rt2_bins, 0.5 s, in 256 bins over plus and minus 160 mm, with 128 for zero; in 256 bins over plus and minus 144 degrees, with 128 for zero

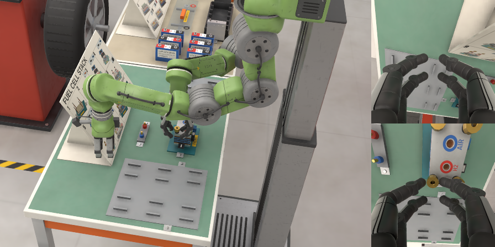R 290 119 91, -1 0 -100, -99 -11 1, 21, tips 18 -19 146, 18 18 146, -18 19 147, -18 -19 146. L 491 289 128, -1 0 -100, 21 -98 0, 17, tips 18 17 147, 18 -16 147, -18 -16 147, -18 16 147. Base. Camera 117 1385 1296, 8 -73 -67, -99 -16 5

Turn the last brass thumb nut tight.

0 123 126 129 128 128 145 254 128 137 125 128 116 123 128 116 124 128 140 124 128 128 128 128 128 128 221 128 128 128 128 128 128 128 128 128 128 128 128 128 128 128
